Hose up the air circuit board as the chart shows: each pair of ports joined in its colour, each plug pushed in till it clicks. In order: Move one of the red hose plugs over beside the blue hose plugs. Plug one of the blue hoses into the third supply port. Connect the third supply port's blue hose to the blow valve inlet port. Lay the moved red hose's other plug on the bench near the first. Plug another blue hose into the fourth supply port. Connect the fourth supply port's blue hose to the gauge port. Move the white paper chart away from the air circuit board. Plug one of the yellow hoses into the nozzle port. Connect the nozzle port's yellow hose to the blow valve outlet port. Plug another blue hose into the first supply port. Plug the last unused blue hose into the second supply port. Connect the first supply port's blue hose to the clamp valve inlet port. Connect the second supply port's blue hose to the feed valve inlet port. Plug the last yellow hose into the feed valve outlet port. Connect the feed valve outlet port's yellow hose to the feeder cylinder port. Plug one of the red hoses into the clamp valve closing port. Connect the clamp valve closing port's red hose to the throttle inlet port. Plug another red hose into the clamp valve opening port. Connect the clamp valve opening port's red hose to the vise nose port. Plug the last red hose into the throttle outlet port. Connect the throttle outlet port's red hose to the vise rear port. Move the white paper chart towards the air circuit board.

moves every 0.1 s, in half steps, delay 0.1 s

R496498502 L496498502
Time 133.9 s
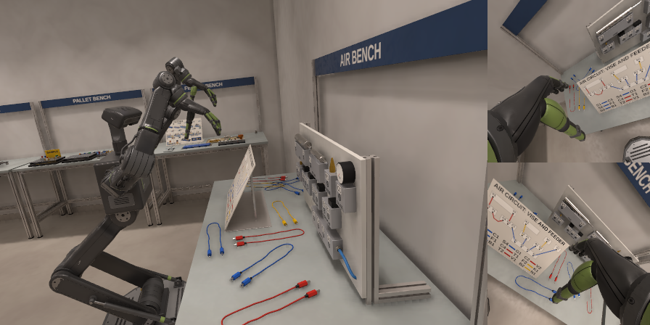C515 R457538517500600500599500514096t515488623i521606624m504606625r487607622l472604602e410548472 L447515606500600500401500486096t515512623i521394624m504394625r487393622l472396602e397519652

E500508
E500524
E499538
E499538
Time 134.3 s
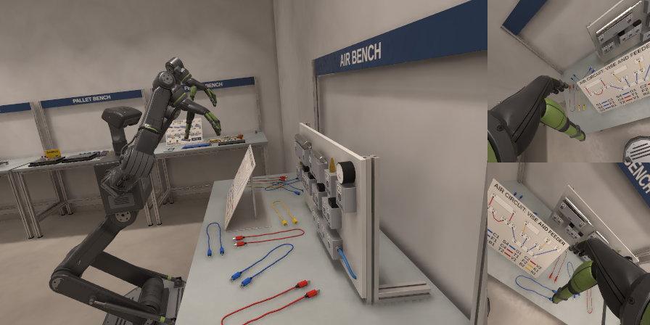C515 R457538517500600500599500514096t515488623i521606624m504606625r487607622l472604602e410548472 L447515606500600500401500486096t515512623i521394624m504394625r487393622l472396602e397519652

hold
hold
hold
hold
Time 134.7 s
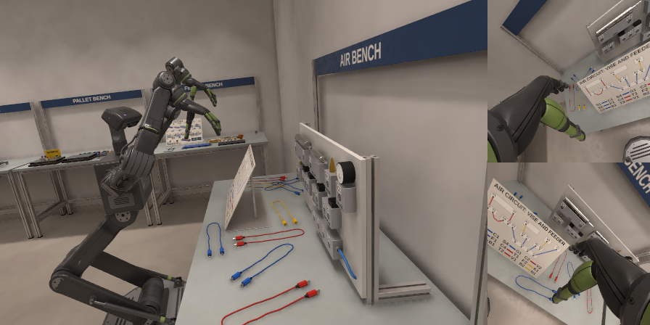C515 R457538517500600500599500514096t515488623i521606624m504606625r487607622l472604602e410548472 L447515606500600500401500486096t515512623i521394624m504394625r487393622l472396602e397519652

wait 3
R498494502 L498496502
R498486502e500490500 L498488502e500490500
R498474502e500478498 L496476502e500476500
R496464502e500466498 L496464502e500464502
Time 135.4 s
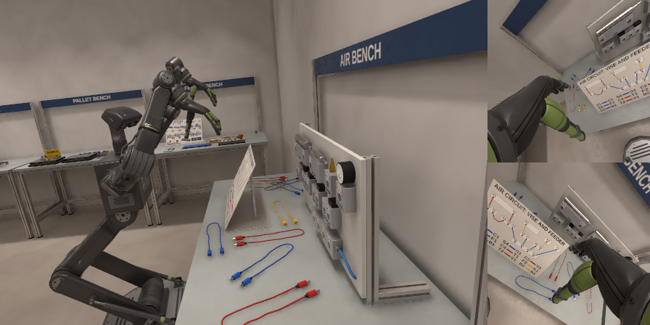C515 R457536517500600500599500514096t515488623i521606624m504606625r487607622l472604602e411545472 L447513606500600500401500486096t515512623i521394624m504394625r487393622l472396602e397517651

R496454502e500458500 L496454502e500458498
R498446502e500452504 L496446502e497452492
R498446502e500452504 L496448500e497454492
R496452500e500456500 L498454500e500456496
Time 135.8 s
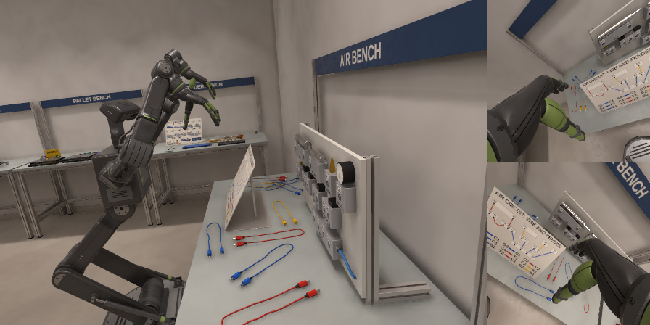C515 R457526517500600500599500514096t515488623i521606624m504606625r487607622l472604602e411535473 L447504606500600500401500486096t515512623i521394624m504394625r487393622l472396602e396507650

R496454500e500458500 L498454502e500456498
R498454502e500458500 L496454504e500458498
R498456502e500460500 L496456502e500460500
R496456502e500460498 L496458502e502460500
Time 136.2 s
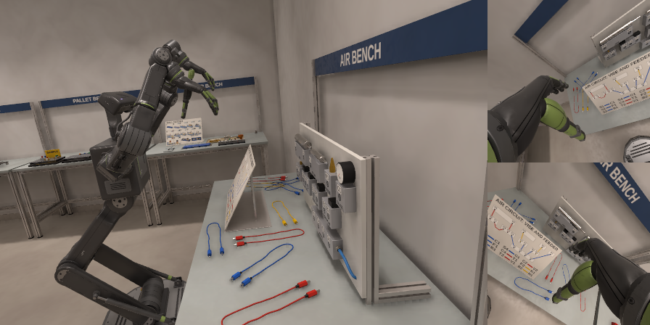C515 R457517517500600500599500514096t515488623i521606624m504606625r487607622l472604602e411526473 L447494606500600500401500486096t515512623i521394624m504394625r487393622l472396602e396498650

R496456502e500458498 L496456502e502458500
R496456502e498458498 L496456502e500458500
R496456502e500458498 L496456502e500458500
R496454502e500458500 L496456502e500458500
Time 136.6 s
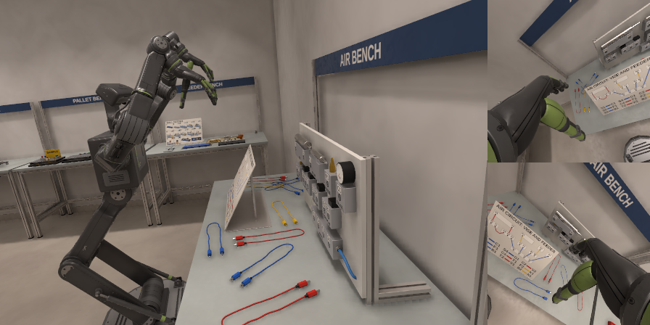C515 R457508517500600500599500514096t515488623i521606624m504606625r487607622l472604602e411517473 L447485606500600500401500486096t515512623i521394624m504394625r487393622l472396602e396489650

R496454502e500458500 L498456502e500458500
R496458502e500460498 L498458502e500460502
R498456502e500460498 L496456502e500458500
R498458502e500460498 L496458502e502460502
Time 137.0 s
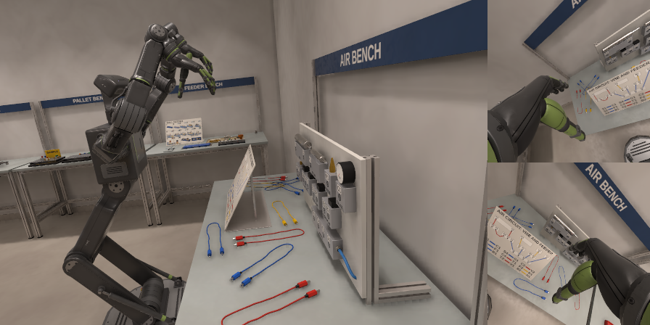C515 R457499517500600500599500514096t515488623i521606624m504606625r487607622l472604602e411508473 L448476606500600500401500486096t515512623i521394624m504394625r487393622l472396602e396480650

R496466502e499464494 L496466502e505464507
R496478502e499476494 L496478502e505474509
hold
R496496502
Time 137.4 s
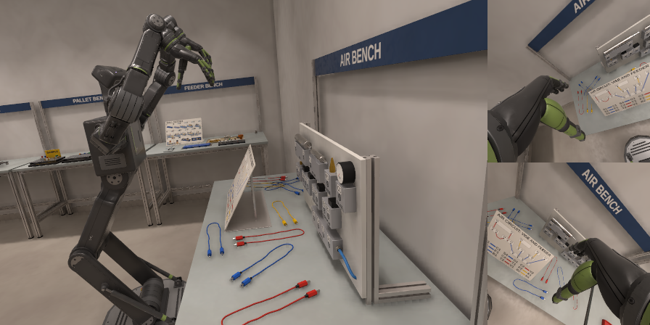C515 R457493517500600500599500514096t515488623i521606624m504606625r487607622l472604602e410502472 L447470606500600500401500486096t515512623i521394624m504394625r487393622l472396602e397474652

hold
hold
hold
hold
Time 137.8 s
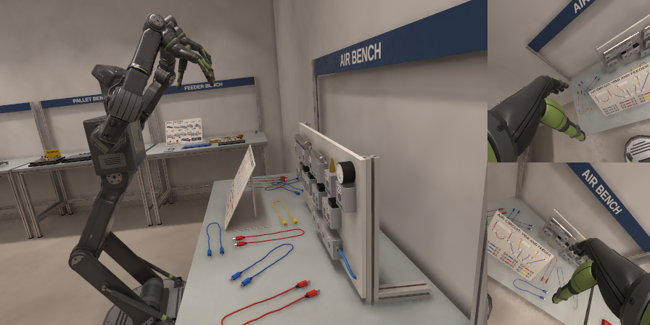C515 R457493517500600500599500514096t515488623i521606624m504606625r487607622l472604602e410502472 L447470606500600500401500486096t515512623i521394624m504394625r487393622l472396602e397474652

Ri499500500m500493500r500499500
Ri497500500m500467494r500480501l501492504
Ri495500500m501444473r501448487l503463506
Ri495500500m502448457r502437457l507439486
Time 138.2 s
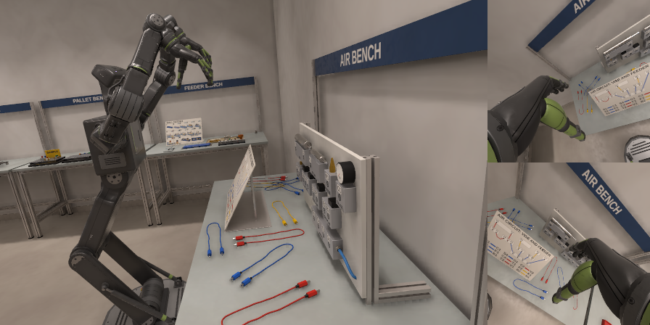C515 R457493517500600500599500514086t515488623i518605624m505573618r488583622l473592607e410502472 L447470606500600500401500486096t515512623i521394624m504394625r487393622l472396602e397474652

Rm501471460r502457447l507445457
Rm501491478r502485460l504472453
Rm501498492r501498486l501496471
Rm500500494r500500498l500501493
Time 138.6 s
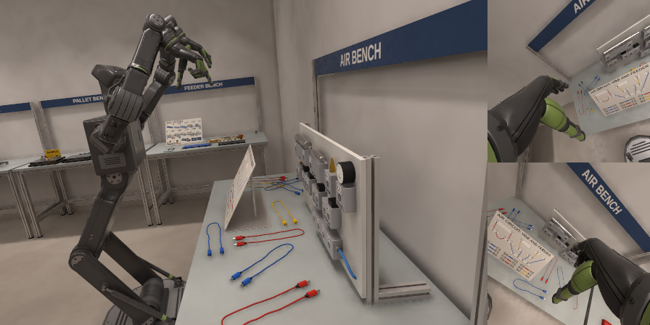C515 R457493517500600500599500514072t515488623i515605624m506543579r490540569l478538563e410502472 L447470606500600500401500486096t515512623i521394624m504394625r487393622l472396602e397474652

Rm500500495r500500497l500501497
Rr500500498l500500498
Rr500500498
Rr500500498 L497500506
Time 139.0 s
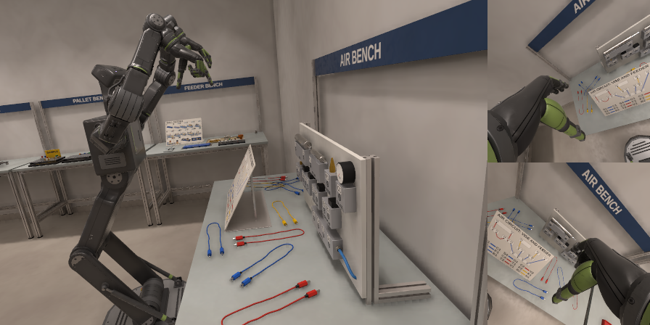C515 R457493517500600500599500514072t515488623i515605624m506543574r490540568l479539560e410502472 L447470606500600500401500486096t515512623i521394624m504394625r487393622l472396602e397474652

L499508522496504496500e496508535
Rr500500499 L501520544493510493500e488518572
L500536572491514489500e476530607
L496548589488516487500e474550624
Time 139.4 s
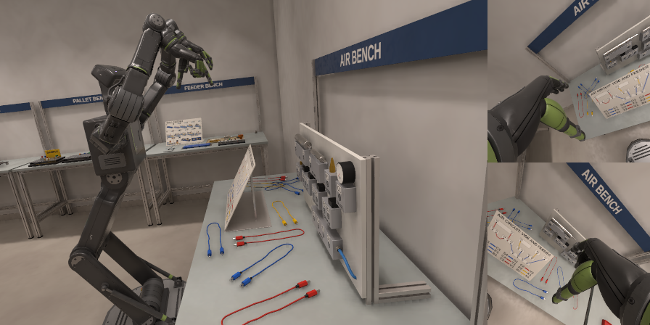C515 R457493517500600500599500514072t515488623i515605624m506543574r490540566l479539560e410502472 L449474614505600496400505492096t515512623i521394624m504394625r487393622l472396602e394478666

L491554596488516487500e474566622
L489556594491514489500e470572608
L484556590495510491500
L480554587497506492500
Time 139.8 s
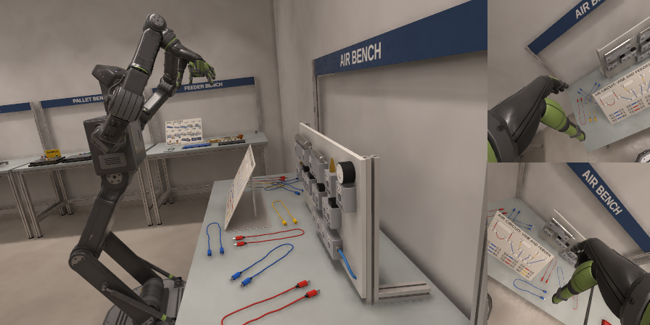C515 R457493517500600500599500514072t515488623i515605624m506543574r490540566l479539560e410503472 L447487634514598489401514501096t515512623i521394624m504394625r487393622l472396602e387492690

L478556585500504496500
L478556585500504498500
L476556587
L474556588502500500500
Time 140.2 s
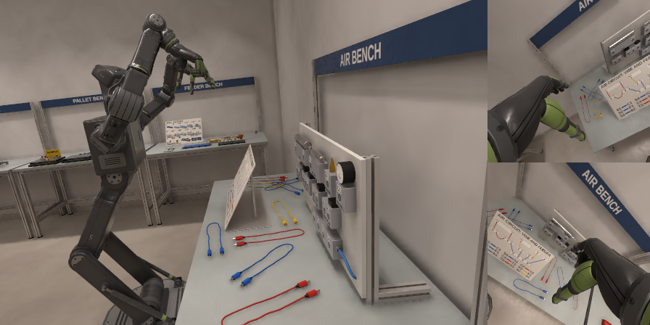C515 R457493517500600500599500514072t515488623i515605624m506543574r490540566l479539560e410503472 L443499652516598488401516504096t515512623i521394624m504394625r487393622l472396602e376507704

L472556584504496502500
L471556582506494503500
L472556584507494505500
L474556584507494505500
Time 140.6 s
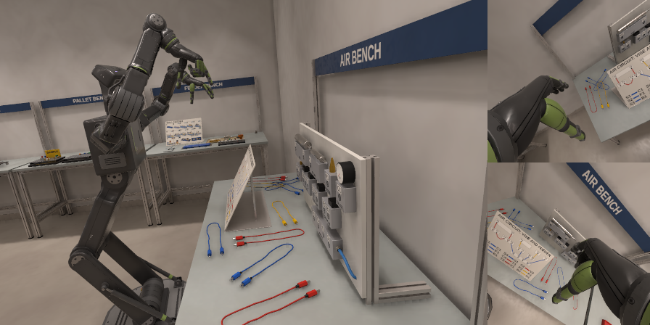C515 R457492517500600500599500514072t515488623i515605624m506543574r490540566l479539560e410503472 L437512671515599492401515501096t515512623i521394624m504394625r487393622l472396602e362518712

L473554582505492507500
L474554584505490509500
R498498498 L474554586507488511500
L476554583507488511500
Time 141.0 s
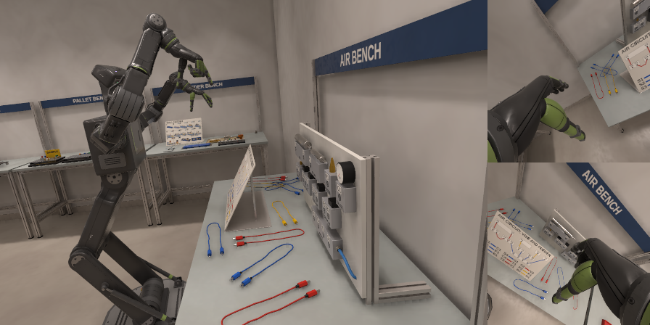C515 R457492517500600500599500514072t515488623i515605624m506543574r490540566l479539560e410503472 L432524690509600497401508494096t515512623i521394624m504394625r487393622l472396602e350526715

L481546575505490509500
L485538562503490510500
L489528548501492508500
L492518533501494506500
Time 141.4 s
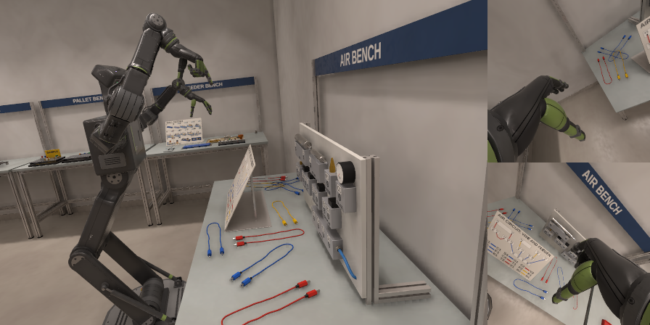C515 R457492517500600500599500514072t515488623i515605624m506543574r490540566l479539560e410503472 L429533704502600499401502487096t515512623i521394624m504394625r487393622l472396602e344529715

L496508517
hold
hold
hold
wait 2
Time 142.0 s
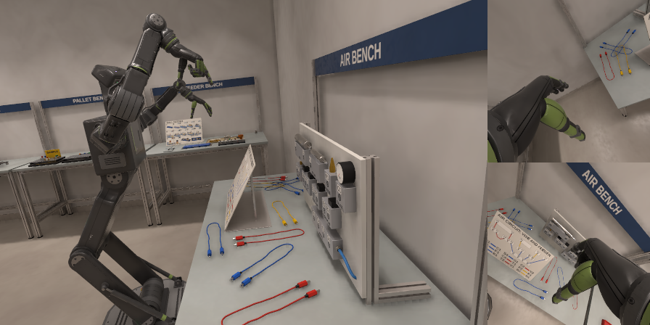C515 R457492517500600500599500514072t515488623i515605624m506543574r490540566l479539560e410503472 L428535706500600500401500486096t515512623i521394624m504394625r487393622l472396602e343530715

L496494496
hold
hold
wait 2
B501499500
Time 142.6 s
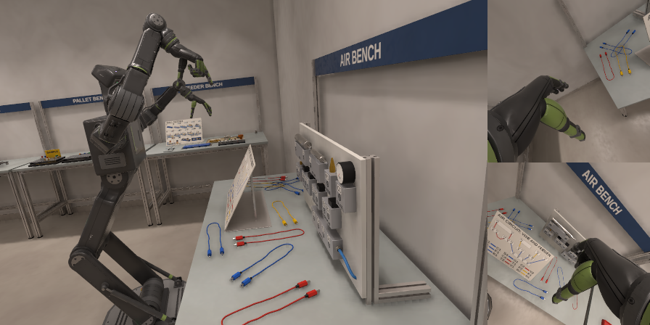C515 R457492517500600500599500514072t515488623i515605624m506543574r490540566l479539560e410503472 L428534706500600500401500486096t515512623i521394624m504394625r487393622l472396602e343530715

B507495497
B518489493
B529481489
B539474486
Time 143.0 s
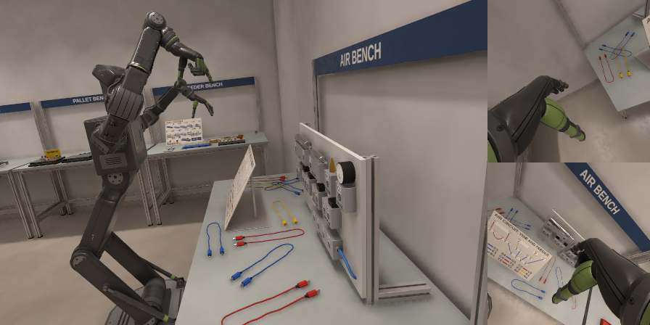C515 R461491513501600500599499512072t515488623i515605624m506543574r490540566l479539560e416503467 L436534702501600499401501488096t515512623i521394624m504394625r487393622l472396602e353529711

B546469483
B551466481
B552465480
B550466481
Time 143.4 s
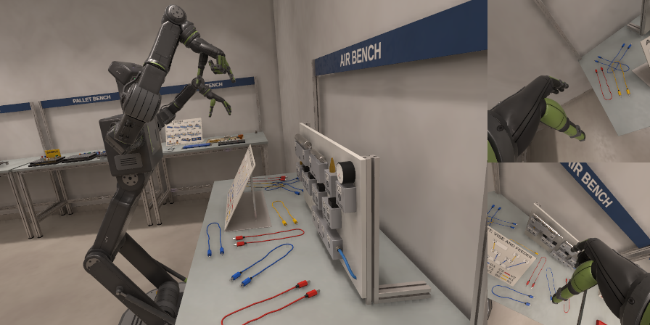C515 R483493494500600500600500507072t515488623i515605624m506543574r490540566l479539560e432503452 L468534684500600500400500493096t515512623i521394624m504394625r487393622l472396602e383529700

B544470483
B537475486
B528482490
B516489494
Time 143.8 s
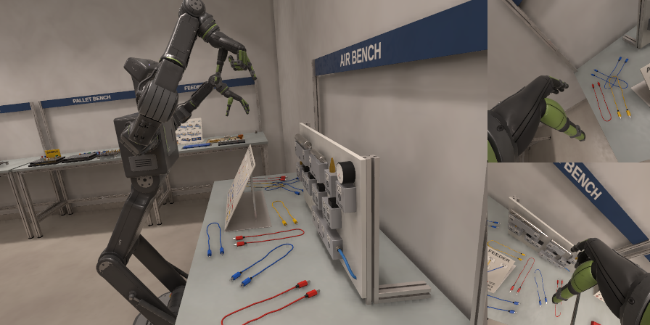C515 R497493479500600501600500503072t515488623i515605624m506543574r490540566l479539560e444502440 L490534670500600500400500498096t515512623i521394624m504394625r487393622l472396602e405530689

hold
hold
hold
hold
